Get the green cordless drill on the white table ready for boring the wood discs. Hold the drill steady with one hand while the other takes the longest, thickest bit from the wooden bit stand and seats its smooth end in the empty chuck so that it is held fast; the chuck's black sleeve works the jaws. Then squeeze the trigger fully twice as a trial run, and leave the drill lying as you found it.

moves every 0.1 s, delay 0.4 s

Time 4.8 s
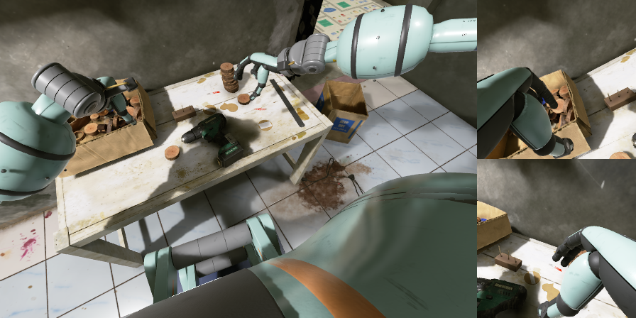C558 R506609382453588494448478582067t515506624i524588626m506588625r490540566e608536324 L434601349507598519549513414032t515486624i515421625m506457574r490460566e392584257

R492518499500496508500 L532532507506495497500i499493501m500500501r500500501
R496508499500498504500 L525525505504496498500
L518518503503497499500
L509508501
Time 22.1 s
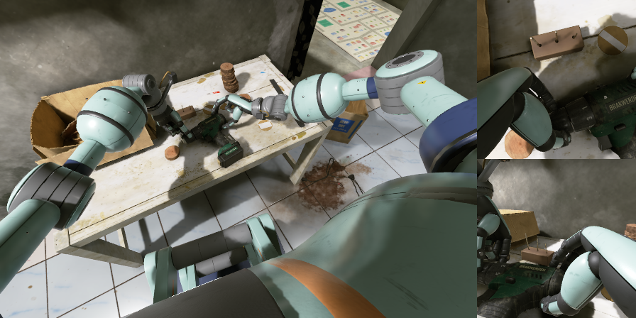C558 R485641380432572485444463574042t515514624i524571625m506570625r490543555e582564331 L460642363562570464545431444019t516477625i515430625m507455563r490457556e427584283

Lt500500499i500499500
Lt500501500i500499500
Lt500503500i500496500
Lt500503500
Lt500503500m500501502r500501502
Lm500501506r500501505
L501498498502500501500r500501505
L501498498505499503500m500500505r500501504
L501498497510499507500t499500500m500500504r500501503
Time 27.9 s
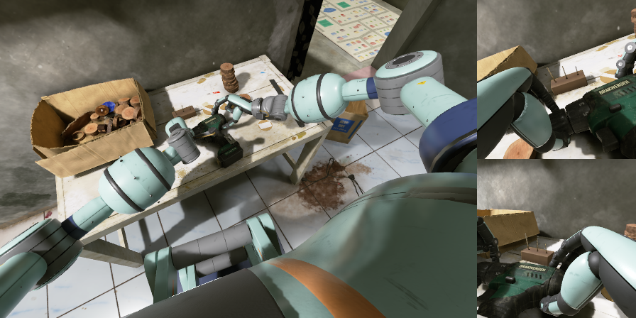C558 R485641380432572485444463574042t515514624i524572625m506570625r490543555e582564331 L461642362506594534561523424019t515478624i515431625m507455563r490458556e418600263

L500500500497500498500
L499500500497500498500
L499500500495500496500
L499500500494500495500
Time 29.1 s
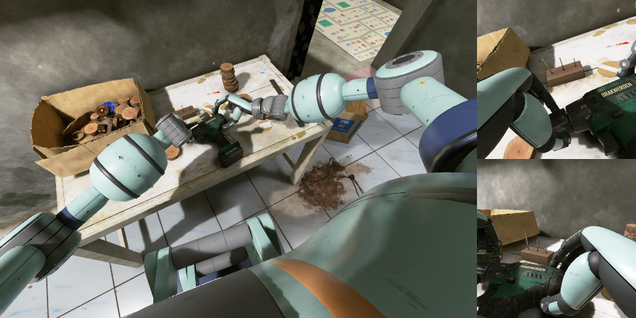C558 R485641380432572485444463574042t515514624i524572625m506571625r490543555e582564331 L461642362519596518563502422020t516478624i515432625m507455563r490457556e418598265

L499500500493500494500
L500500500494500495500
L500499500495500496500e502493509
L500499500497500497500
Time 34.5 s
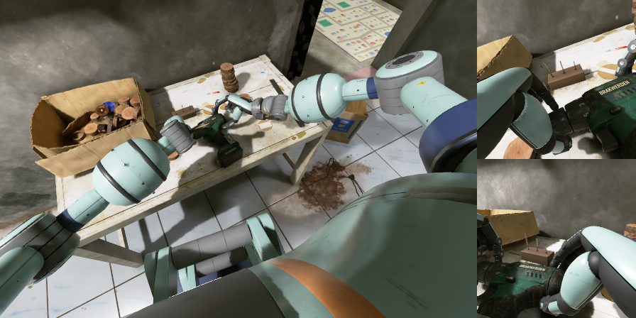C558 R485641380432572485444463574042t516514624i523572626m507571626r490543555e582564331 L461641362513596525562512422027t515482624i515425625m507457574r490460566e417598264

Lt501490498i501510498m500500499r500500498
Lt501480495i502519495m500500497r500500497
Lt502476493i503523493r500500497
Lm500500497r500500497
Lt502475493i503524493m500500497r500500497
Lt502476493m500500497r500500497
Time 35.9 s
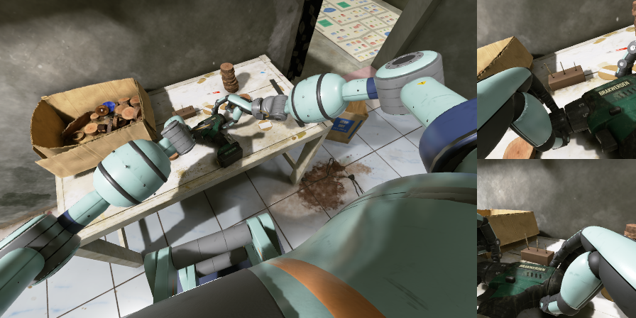C558 R485641380432572485444463574042t516514624i523572626m507571626r490543555e582564331 L461641362513596526562512423018t515476624i515430625m507456566r490459558e418598264

L499500499497500498500
L499500499498500498500
L499500499498500498500
L499500499498500499500
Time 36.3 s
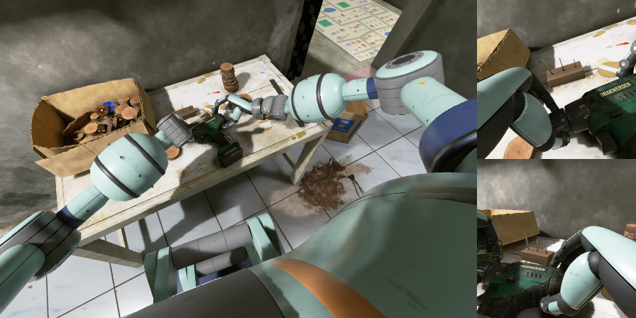C558 R485641380432572485444463574042t515514624i524572626m506571626r490543555e582564331 L461641362518597518563503422018t514476624i515431625m507455563r490458556e418597266

L500500499498500499500
L500500500498500499500
L499500500497499498500
L499499500496499497500e502494508
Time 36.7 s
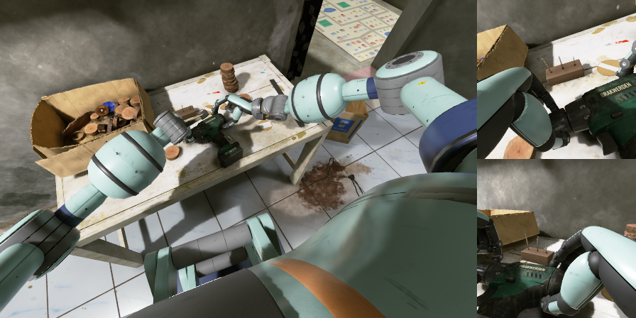C558 R485641380432572485444463574042t515514624i524572626m506571626r490543555e582564331 L461641362521597515562499422018t515476624i515431625m507455563r490458556e417597266

L499500500497500497500
L499500499498500498500
L500500499498500499500
L500500499498500499500
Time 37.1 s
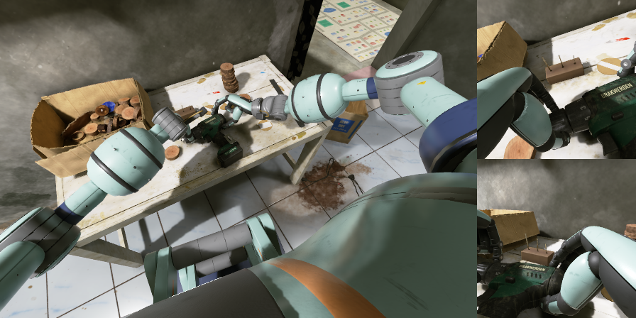C558 R485641380432572485444463574042t515514624i524572626m506571626r490543555e582564331 L461641362523597513563495422018t515477624i515431625m507455563r490458556e418596267

L500499499498500499500
L500500499498500498500
L499500500497500497500
L499500500495500497500
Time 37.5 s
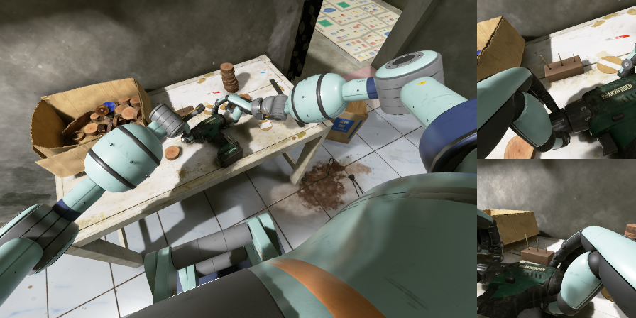C558 R485641380432572485444463574042t515514624i524572626m506571626r490543555e582564331 L461641362526596509563490423018t515477624i515431625m507455563r490458556e417595268

L499500500495500496500
L499500500495500496500
L499500500495500496500
L499500500495500497500
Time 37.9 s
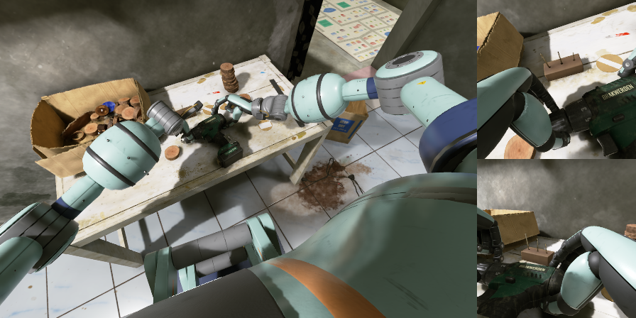C558 R485641380432572485444463574042t515514624i524572626m506571626r490543555e582564331 L460641362529596505562485423018t515477624i515431625m507455563r490458556e417595269

L499500500496500497500
L499500499496500496500
L499500499495499496500
L499500500495499497500
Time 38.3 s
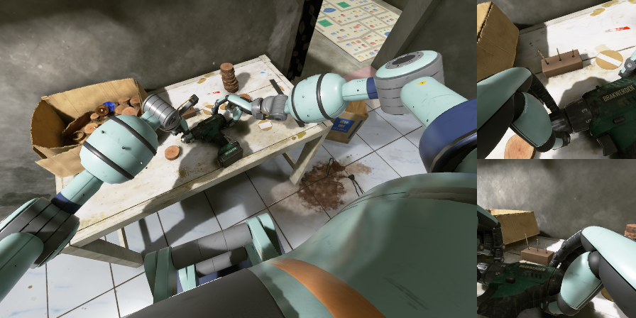C558 R485641380432572485444463574042t515514624i524572626m506571626r490543555e582564331 L460641362534594498561476424018t515477624i515431625m507455563r490458556e418594270

L500500500495500497500
L500500499496500496500
L500499499497500497500
L500500499498500499500
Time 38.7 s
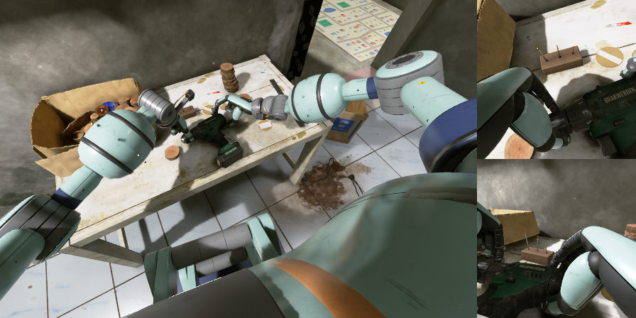C558 R485641380432572485444463574042t515514624i524572626m506571626r490543555e582564331 L460641362539592492560468426019t515477624i515431625m507455563r490458556e418592272

L500500499498500499500
L500499499498500499500
L499499499498500499500
L499500499498500498500
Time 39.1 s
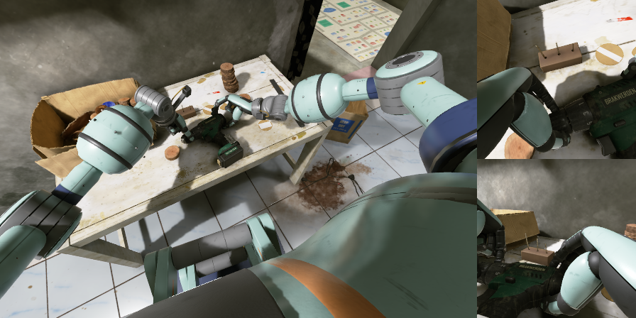C558 R485641380432572485444463574042t515514624i524572626m506571626r490543555e582564331 L460641362543589488558462428019t515477624i515432625m507455563r490458556e419591273

L500500499498500498500
hold
R500499498500500500500 L500499498501500500500
hold
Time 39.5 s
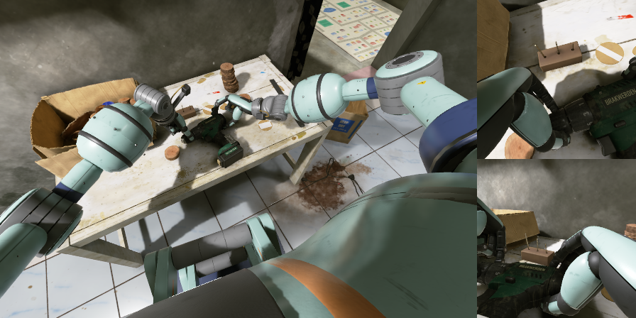C558 R485641380432572485444463574042t515514624i524572626m506571626r490543555e582564331 L460641362544588485557459429019t515477624i515432625m507455563r490458556e420591274

Ri499487497m499486495
L500499499499500500500
hold
Lt501485496i502512497
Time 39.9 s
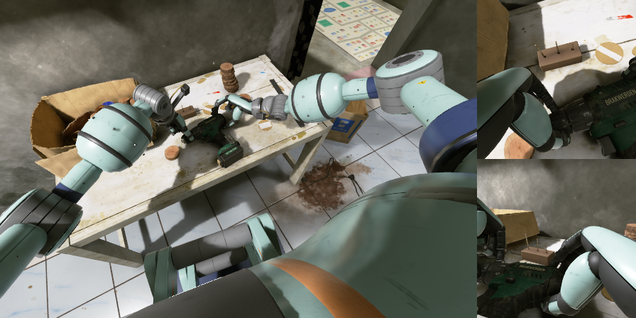C558 R485641380432572485444463574042t515514624i524572626m506571626r490543555e582563331 L460641362545588486557459429019t515477625i515432625m507455563r490458556e420591274

Lt500499500i500501500
Lt500501500i500499500
hold
Li500499500
Lt500500499i500499500
Lt500504500i500495500
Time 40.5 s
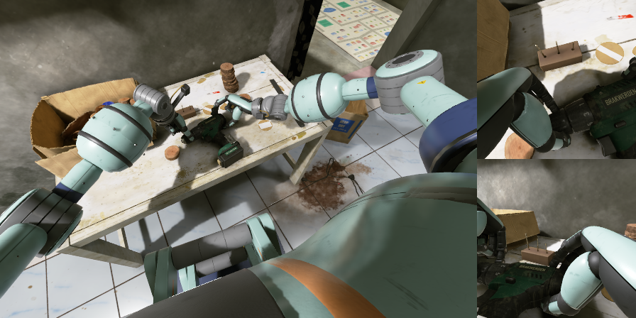C558 R485641380432572485444463574042t515514624i524572626m506571626r490543555e582563331 L460641362545588485557459429022t515480625i515431625m507455563r490458556e420591274

Lt500506500i500493500m500501505r500501504
Lt500503500m500500506r500502506
Li500498500m500500506r500502506
L500497499502500501500t500499500m499500506r500501505
L499492498505500504500t500499500r500500504
L497486498509501508500m500500503
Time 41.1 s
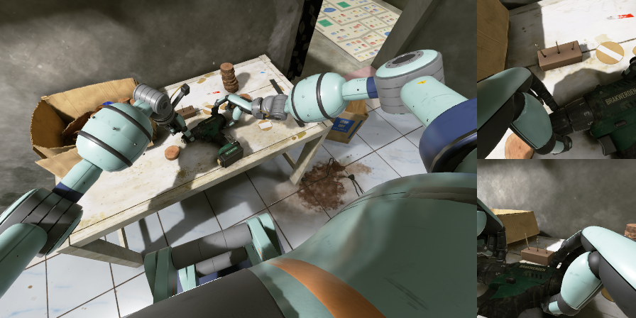C558 R485641380432572485444463574042t515514624i524572626m506571626r490543555e582563331 L460642362545588485557459429027t515483625i515426625m507456564r490458557e420591274

L496479498514503513500
L496476500516507517500t500497500i500503500m500500501r500500501
L496478504514513520500t500493500i500506500
L496482509511517522500t500490500i500509500
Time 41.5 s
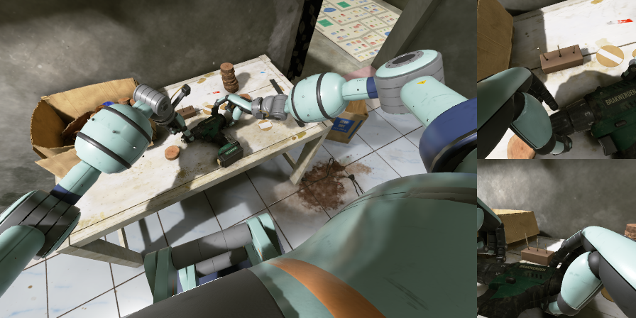C558 R485641380432572485444463574042t515514624i524572626m506571626r490543555e582563331 L459640362541591490559465427029t515483624i515423625m506456573r490460565e419591273

R500499498 L496486511510520523500t500489500i500510500
L496489512509521524500t500495500i500506500e495485510
L496492512509522525500t501494499i501506499m500500499r500500499e495485509
L496494511509522524500t500501500i500501500m500500501r500500499e495488507
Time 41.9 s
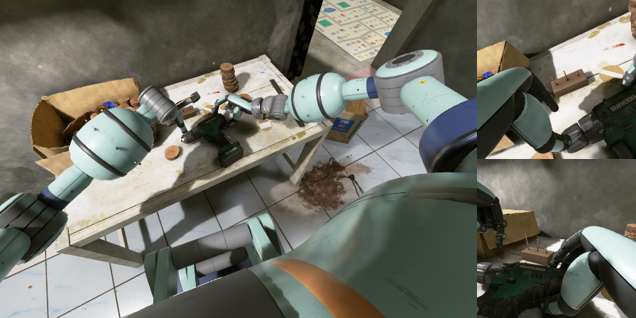C558 R485641380432572485444463574042t515514624i524572626m506571626r490543555e582563331 L456631364515599506552498415022t515479624i515427625m506456574r490460566e414590271

L496496511509521524500t500498500i500503500m500500501r500500501e495490505
L496498511508521524500t500498501r500500501
L495498511508521524500t501493498i501506498m500500499r500500499
L495500510509522523500t500499500i500500501m500500499r500500499
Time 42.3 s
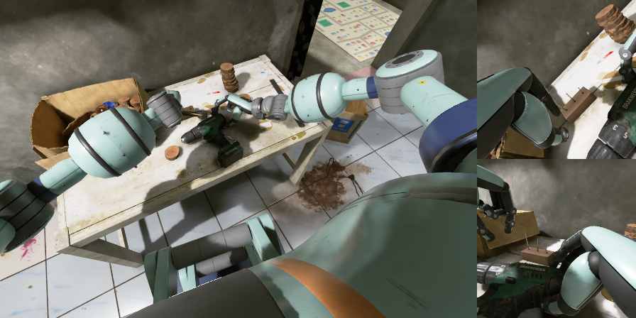C558 R485641380432572485444463574042t515514624i524572626m506571626r490543555e582563331 L453627371482596521517524404009t515470624i516436625m506456573r490460566e411584274

L494503510509522524500t500497499i500501500
L493505510508521524500t500490497i501509497m500500498r500500499
Rt501527494 L494504510508520522500t499500500i500502500m500500501r500500501
L494504508507517519500t500495498i501507498m500500499r500500499e500495503
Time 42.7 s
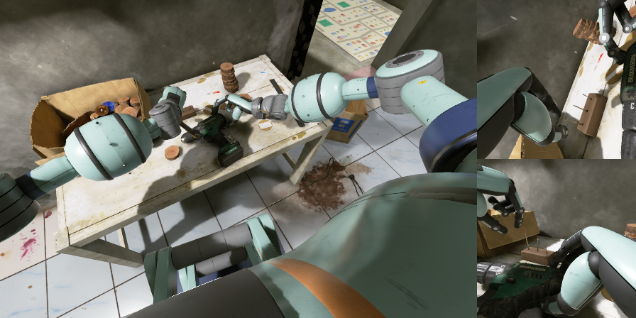C558 R485641380432572485444463574042t515514624i524572626m506571626r490543555e582563331 L451626376461583539481534408005t516468624i516439625m506456574r490460566e407580275

L496503505505512513500t499507502i499495502m500500502r500500501
L498501503503507507500m500500501
L500500501501503503500i499494502
Lt500502501
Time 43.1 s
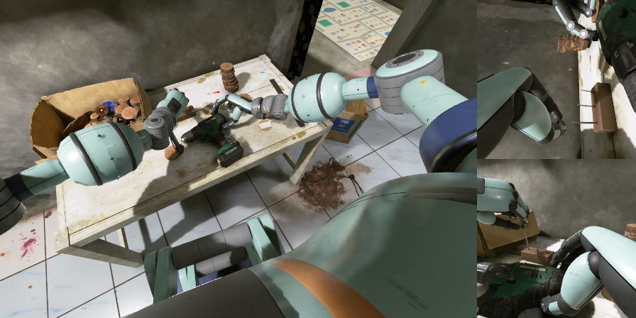C558 R485641380432572485444463574042t515514624i524572626m506571626r490543555e582563331 L447627383451558565437529428000t515462623i516443624m506457573r490460565e403577274

hold
hold
L501501499501500501500
L501505500
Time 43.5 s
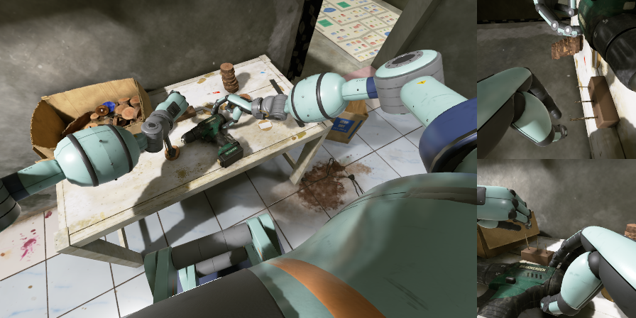C558 R485641380432572485444463574042t515514624i524572626m506571626r490543555e582563331 L446628384452550572428524435004t515467624i516440626m506456574r490460566e403576274

L501510501501500502500
L502512502501500503500
L502513501501500502500
L502511501501500501500
L500508500
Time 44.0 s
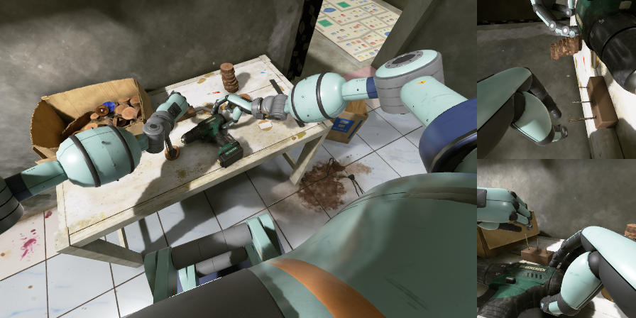C558 R485641380432572485444463574042t515514624i524572626m506571626r490543555e582563331 L446629385452549572428524435005t515468625i516439626m506456574r490460566e403577274

L500503500
L500500499
hold
Lt500497500i500502500
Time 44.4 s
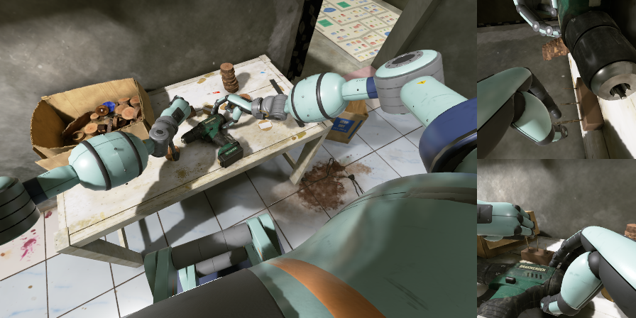C558 R485641380432572485444463574042t515514624i524572626m506571626r490543555e582563331 L447634386450547573427523435005t515468625i516439626m506456574r490460566e408581274

Lt501494500i501506500
Lt501494500
Lt500494500i501506500
Lt500495500i501506500
